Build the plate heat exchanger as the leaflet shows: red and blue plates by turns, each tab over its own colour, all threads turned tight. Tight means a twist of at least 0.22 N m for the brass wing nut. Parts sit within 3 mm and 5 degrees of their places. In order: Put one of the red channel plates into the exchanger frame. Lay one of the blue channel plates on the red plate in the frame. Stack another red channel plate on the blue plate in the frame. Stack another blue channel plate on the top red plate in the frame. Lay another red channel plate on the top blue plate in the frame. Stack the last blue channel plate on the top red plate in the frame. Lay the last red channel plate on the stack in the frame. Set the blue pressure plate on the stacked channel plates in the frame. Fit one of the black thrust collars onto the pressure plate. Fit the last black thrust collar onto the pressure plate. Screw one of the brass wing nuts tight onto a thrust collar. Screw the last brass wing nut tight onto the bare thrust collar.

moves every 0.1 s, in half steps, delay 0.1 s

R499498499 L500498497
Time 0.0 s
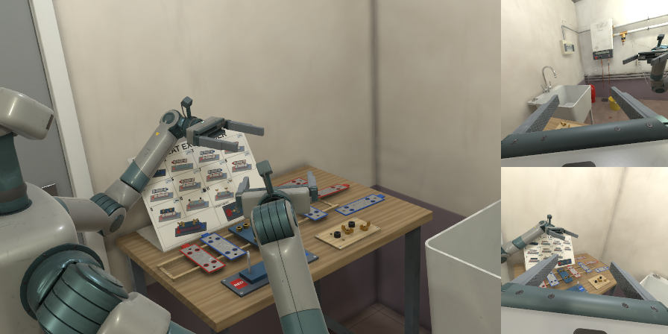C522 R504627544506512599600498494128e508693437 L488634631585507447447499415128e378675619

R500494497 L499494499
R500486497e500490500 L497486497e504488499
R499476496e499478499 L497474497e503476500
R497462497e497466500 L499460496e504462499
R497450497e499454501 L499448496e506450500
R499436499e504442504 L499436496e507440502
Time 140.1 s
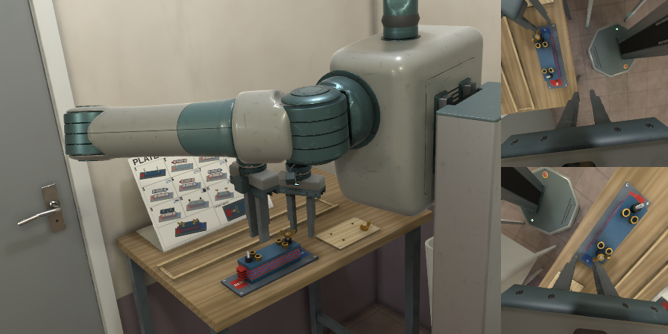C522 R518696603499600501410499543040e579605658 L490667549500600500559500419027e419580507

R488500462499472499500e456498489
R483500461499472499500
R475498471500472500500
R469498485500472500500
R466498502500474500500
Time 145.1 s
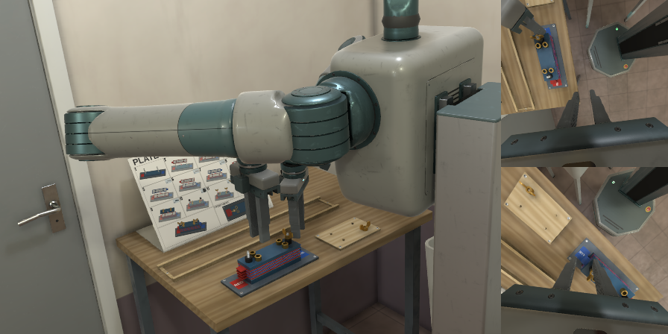C522 R515697607500600501470500405039e568589659 L490667549500600500559500419027e419580507

R455498490500472500500
R450498500500472500500
R446498507500472500500
R453498517500474500500
R463498525500474500500
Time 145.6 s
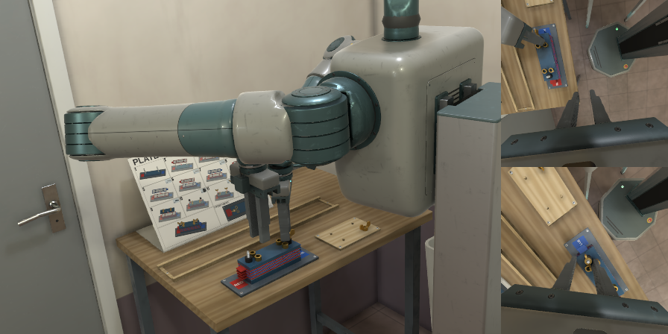C522 R505697606500600500490500401040e560588656 L490667549500600500559500419027e420580507

R479498533501474501500
R491498537501472501500
R506498536501472501500
R522498529500472500500
R532498519500474500500e525486512
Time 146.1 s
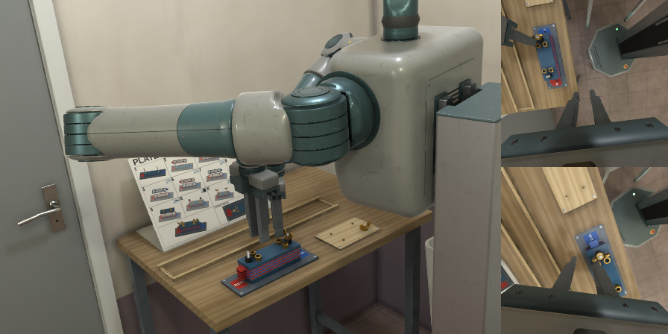C522 R502697612500600500509500400040e559585655 L490667549500600500559500419027e419580507

R539498512500474500500e524486511
R541500505500472500500
R542500498501472499500
R534500484500472500500
R522498471500472500500
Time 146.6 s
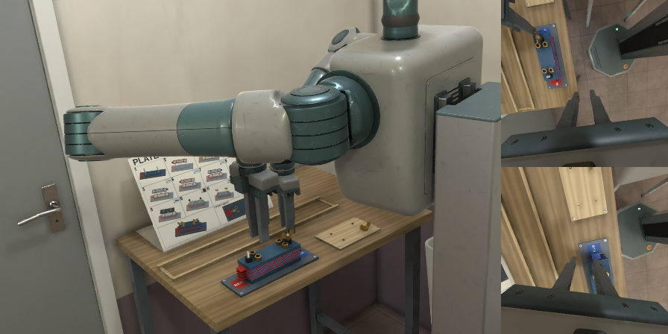C522 R509697614500600500528500404040e564583658 L490667549500600500559500419027e419580507

R509500461500472500500
R498500455501472499500
R484500457500472500500
R473500463500474500500
R480500470500482500500
